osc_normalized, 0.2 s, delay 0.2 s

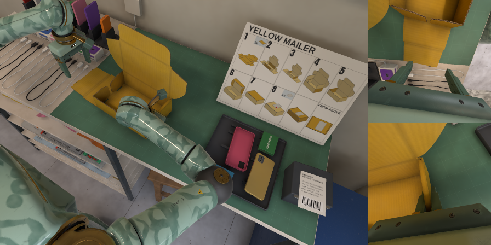R 558 -78 30, 57 -4 -82, -6 -100 1, 9. L 536 259 107, 0 1 -100, -100 6 0, 82. Base. Camera 171 -353 747, 49 23 -84, 51 -85 7

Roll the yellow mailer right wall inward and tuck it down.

[-0.026, -0.110, 0.007, 0.023, 0.002, 0.033, 1.00, -0.010, 0.021, -0.066, 0.000, 0.002, 0.203, -0.40, 0.000, 0.000, 0.000]
